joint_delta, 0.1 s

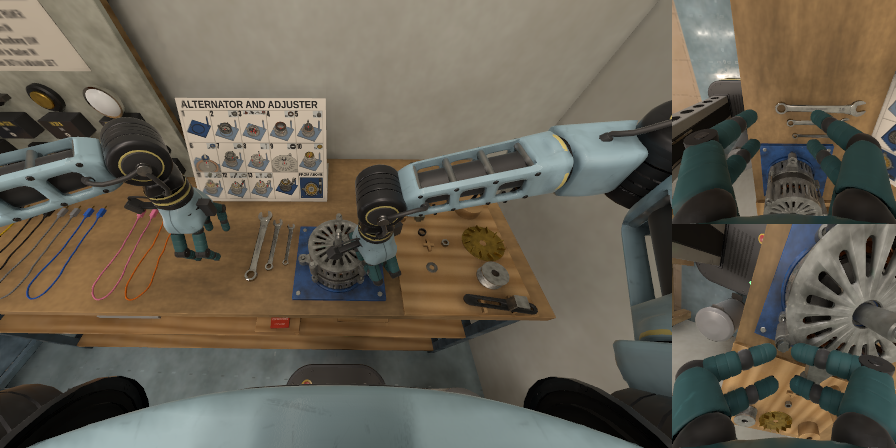R joints 103 30 -110 123 -89 77 -113, 354 -77 113, 3 -8 -100, 92 40 0, 12, tips 19 -14 109, 19 14 109, -19 13 109, -19 -13 109. L joints 108 73 -108 128 -86 86 54, 379 260 164, 1 0 -100, 100 0 1, 55, tips 19 35 132, 19 -36 131, -19 -35 131, -19 35 131. Torso joints 740. Base. Head 0 54. Camera 126 1 578, 58 0 -81, 0 -100 0

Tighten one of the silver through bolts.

R499500499501498499503500t500500500i500500501m500500500r500501500 L500500500500500500500499t500501500i500500500m500500500r500500500 B500500500 E500500
